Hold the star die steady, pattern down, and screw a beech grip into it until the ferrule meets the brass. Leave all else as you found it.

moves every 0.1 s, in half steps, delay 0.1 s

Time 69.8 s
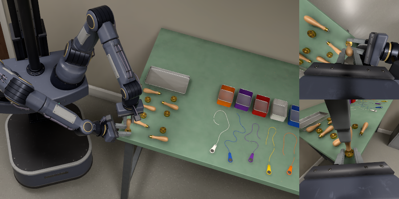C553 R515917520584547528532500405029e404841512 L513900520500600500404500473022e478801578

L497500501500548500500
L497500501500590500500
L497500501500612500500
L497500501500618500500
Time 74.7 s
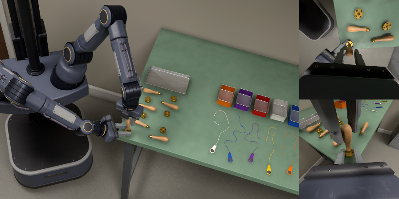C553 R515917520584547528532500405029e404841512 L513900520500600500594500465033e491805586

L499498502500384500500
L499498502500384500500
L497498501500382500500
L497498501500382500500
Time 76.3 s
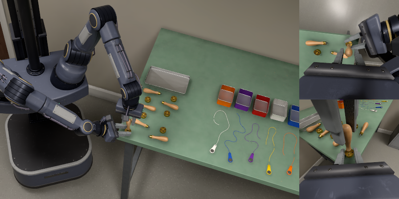C553 R515917520584547528532500405029e404841512 L513900520500600499401500517033e481801580

L497498501500428500500
hold
hold
hold
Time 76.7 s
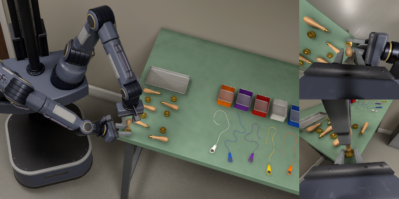C553 R515917520584547528532500405029e404841512 L513900520500600499403500475033e479801578

L497498501501500498467
hold
L497498501500500500500
hold
hold
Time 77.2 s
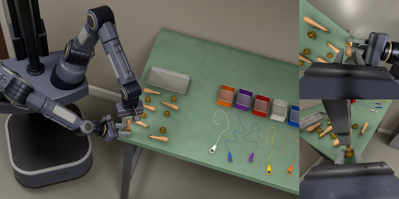C553 R515917520584547528532500405029e404841512 L513900520500600500403500475029e479801578

hold
L497498501500524500500
L497498501500568500500
L497498501500604500500
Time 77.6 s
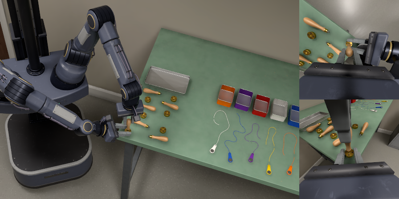C553 R515917520584547528532500405029e404841512 L513900520500600500402500481023e479801578

L497498501500616500500
L497498501500618500500
L497498501500616500500
L497498501500616500500
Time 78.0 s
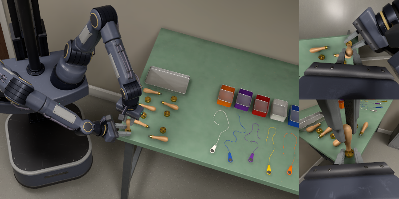C553 R515917520584547528532500405029e404841512 L513900520500600500417500555023e482802580

L497498503499618502500
L497498503499618502500
L497498503500618500500
L496498500500616500500
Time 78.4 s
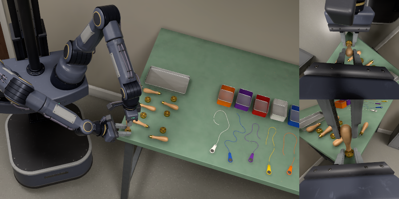C553 R515917520584547528532499405029e404841512 L513900520500600500485501599023e485802582

L497498501502618501500
L497498501502618501500
L497498503500620500500
L497498503499618502500
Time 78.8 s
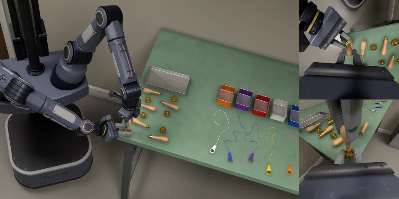C553 R515917520584547528532500405029e404841512 L513900520501600500563500578023e487803583

L497498503501616503500
L497498501502616501500
L495498502500616500500
L497498503500618500500
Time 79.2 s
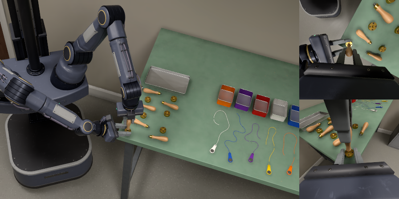C553 R515917520584547528532500405029e404841512 L513900520500600500600500507023e489804585

L497498503502618501500
L497498503502620501500
L497498503502616501500
L497498503502618501500
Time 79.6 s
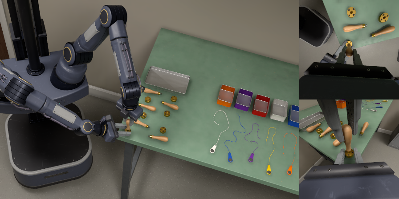C553 R515917520584547528532500405029e404841512 L513900520501600499572499430023e491805586

L497498503502620501500
L497498503502618501500
L497498503502618501500
L497498501502616501500
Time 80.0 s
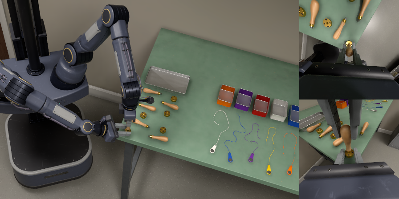C553 R515917520584547529532500405029e404841512 L513900520501600499496499400023e493806588

L497498501502620501500
L497498501502592501500
L497498501500550500500
hold
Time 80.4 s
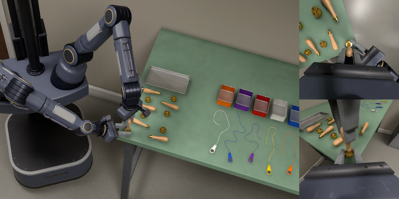C553 R515917520584547529532500405029e404841512 L513900520500600500427499432023e496807588

hold
hold
L497498501501500498511
hold
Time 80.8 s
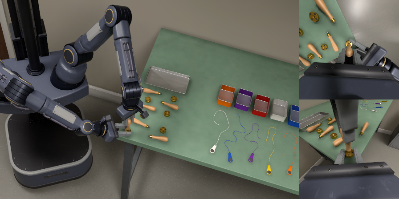C553 R515917520584547529532500405029e404841512 L513900520500600499423499436023e496807589

hold
hold
hold
hold
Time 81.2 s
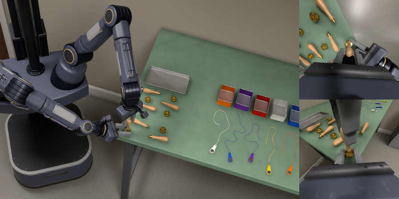C553 R515917520584547528532500405029e404841512 L513900520500600500423500436034e496807588

L497498501500474500500
L497498501500430500500
L499498502500396500500
L499498502500384500500
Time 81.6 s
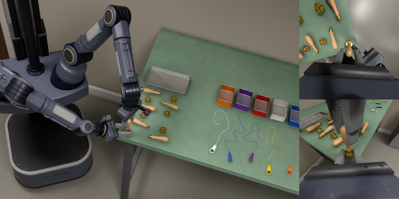C553 R515917520584547528532500405029e404841512 L513900520500600500446500416034e495807588

L499498502500382500500
L497498501500382500500
L497498501500382500500e495500496
L497498501500384500500
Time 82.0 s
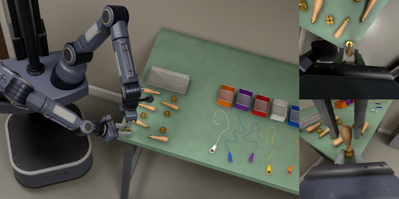C553 R515917520584547528532500405029e404841512 L513900520500600500527500404034e493806587

L499498502500384500500
L497498501500384500500
L497498501500382500500
L497498501500384500500
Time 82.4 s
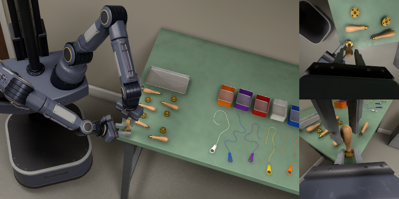C553 R515917520584547528532500405029e404841512 L513900520500600500589500455034e491805586

L497498501500384500500
L499498502500382500500
L497498501500380500500
L497498501500384500500
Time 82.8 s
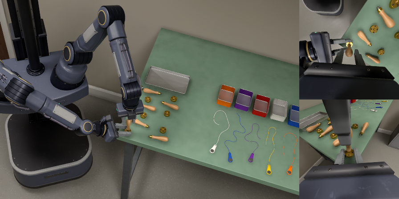C553 R515917520584547528532500405029e404841512 L513900520500600500594500535034e489804585

L497498501500382500500
L497498501500384500500
L497498501500382500500
L497498501500382500500
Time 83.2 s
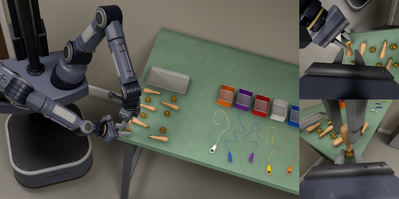C553 R515917520584547528532500405029e404841512 L513900520500600500537500593034e486803583

L497498501500380500500
L499500502500384500500
L499500502500384500500
L497498501500382500500
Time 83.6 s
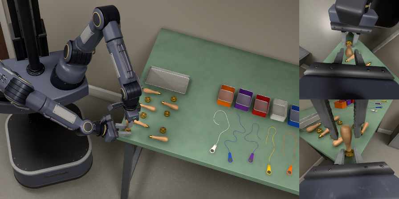C553 R515917520584547528532500405029e404841512 L513900520500600500455500589034e484803582

L497498501500384500500
L497498501500382500500
L497498501500380500500
L497498501500382500500
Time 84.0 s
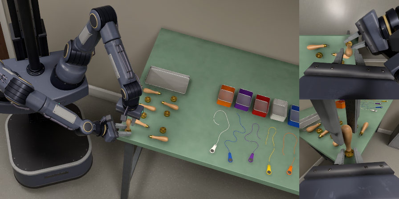C553 R515917520584547528532500405029e404841512 L513900520500600500404500528034e481802580

L497498501500406500500
L499498502501452498500
hold
hold
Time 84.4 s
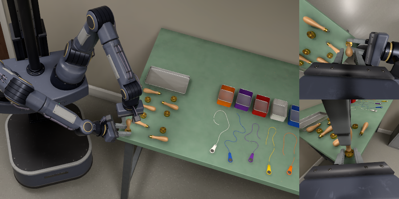C553 R515917520584547528532500405029e404841512 L513900520500600500403500475034e478801578

hold
L497498501500500500467
hold
hold
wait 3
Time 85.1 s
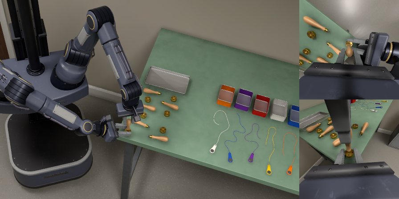C553 R515917520584547528532500405029e404841512 L513900520500600500403500475023e478801578

L497498501500526500500
L497498501500570500500
L497498501500604500500
L497498501499614502500
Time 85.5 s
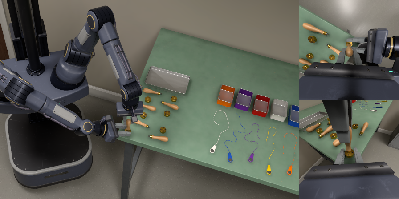C553 R515917520584547528532500405029e404841512 L513900520500600500400500497023e479802578

L497498501499618502500
R497500501500500500500 L497498501499616502500
L496498500500616500500
L495498502500618500500
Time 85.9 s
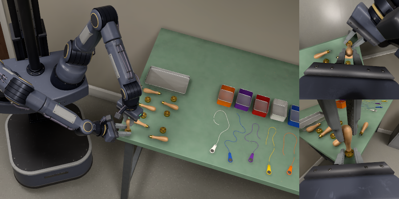C553 R515917520584547528532500405029e404841512 L513900520500600500429500571023e482802580

L497498503499616502500
L497498503501616503500
L497498503502618501500
L497498501500618500500
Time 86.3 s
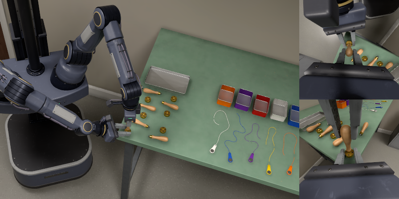C553 R515917520584547528532500405029e404841512 L513900520500600500505500600023e485803582

L497498503500618500500
L497498503500618500500
L497498503502618501500
L497498501502616501500
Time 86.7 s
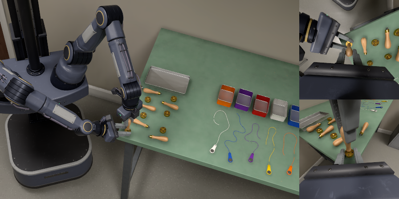C553 R515917520584547528532499405029e404841512 L513900520500600499578500563023e487804584

L497498501500616500500
L497498503500616500500
L497498503500618500500
L497498503500616500500
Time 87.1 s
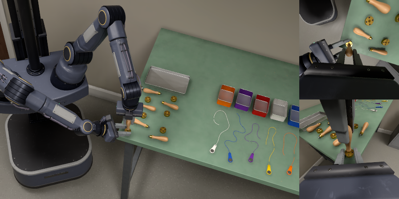C553 R515917520584547528532500405029e404841512 L513901520500600500599500485023e489804585

L499498502502618501500
L499498502502618501500
L499498502500618500500e519510507
L497498503500616500500
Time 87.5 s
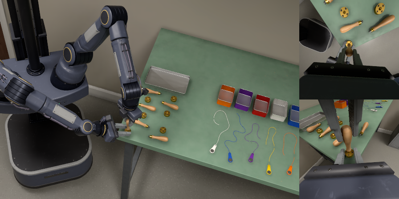C553 R515917520584547529532500405029e404841512 L513901520500600500555500417023e492806586

L497498503500618500500
L497498501500618500500
L497498501500620500500
L497498501500618500500
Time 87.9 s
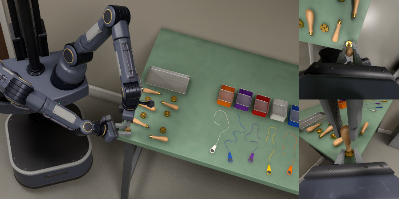C553 R515917520584547529532500405029e404841512 L513901520500600499476499403023e495807588

L497498501500594500500
L497498501500548500500
hold
hold
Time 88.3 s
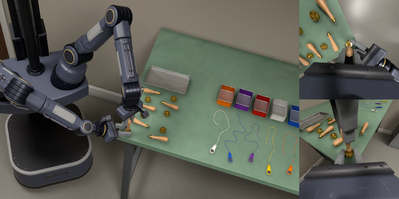C553 R515917520584547529532500405029e404841512 L513901520500600499424499436023e496808589

L497498501500500500511
hold
hold
hold
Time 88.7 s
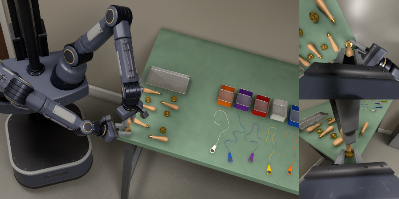C553 R515917520584547529532500405029e404841512 L513901520500600499423499436034e496808589

L497498501500492500500
L497500501500454500500
L499498502500412500500
L499498502500386500500
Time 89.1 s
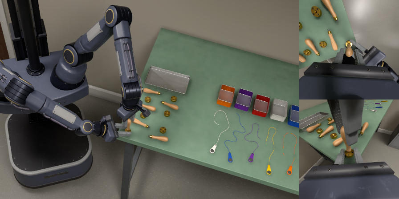C553 R515917520584547528532500405029e404841512 L513901520500600499438499421034e496808589

L497498501500382500500
L497498501502384501500
L497498501502382501500
L497498501500384500500
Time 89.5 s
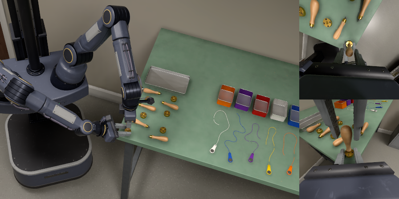C553 R515917520584547528532500405029e404841512 L513901520500600500517500401034e494806587

L497498501501384498500
L497498501500382500500
L497498501500384500500
L499498502500380500500
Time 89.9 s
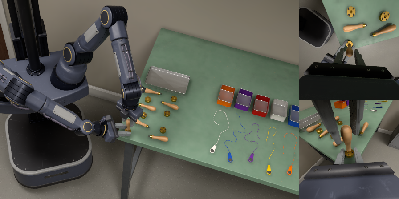C553 R515917520584547528532500405029e404841512 L513901520500600500584500445034e491805586

L497498501500382500500
L499498502500384500500
L499498502500384500500
L497498501500384500500
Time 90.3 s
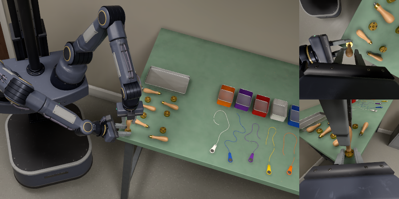C553 R515917520584547528532500405029e404841512 L513901520500600500597500526034e489804585

L497498501500382500500
L497498501500382500500
L497498501500382500500
L497498501500384500500
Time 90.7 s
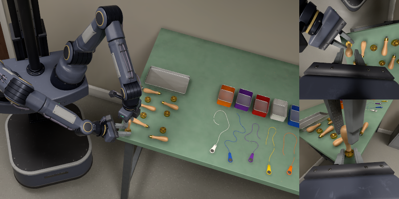C553 R515917520584547528532500405029e404841512 L513901520500600500546500589034e487804583

L497498501500382500500
L497498501500384500500
L497498501500384500500
L499498502500384500500
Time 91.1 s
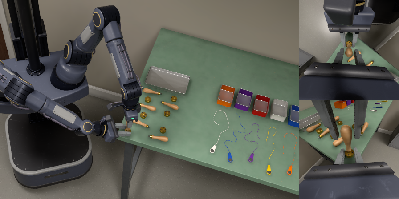C553 R515917520584547528532500405029e404841512 L513901520500600500464500593034e484803582

L499498502500384500500
L497498501500384500500
L497498501500382500500e491498491
L497498501500382500500
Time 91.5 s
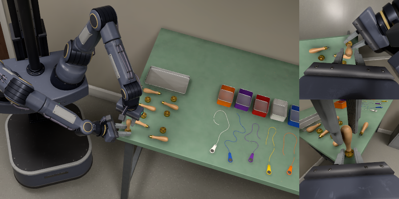C553 R515917520584547528532500405029e404841512 L513901520500600500407500537034e481802580

L497498501500392500500
L497498501501430498500
L497498501501472498500
hold
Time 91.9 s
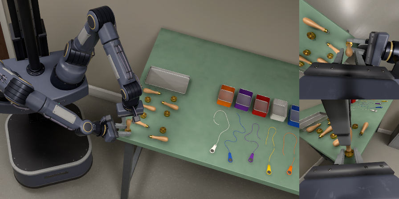C553 R515917520584547528532500405029e404841512 L513901520500600500403500475034e479801578

hold
L497498501500500500467
hold
hold
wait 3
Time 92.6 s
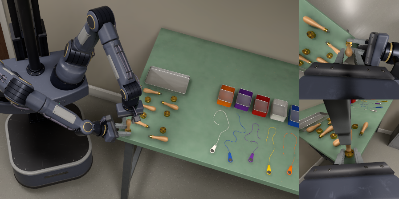C553 R515917520584547528532500405029e404841512 L513901520500600500403500475024e479801578

L499500502500508500500
L499500502500548500500
L497500501500590500500
L497500501500610500500
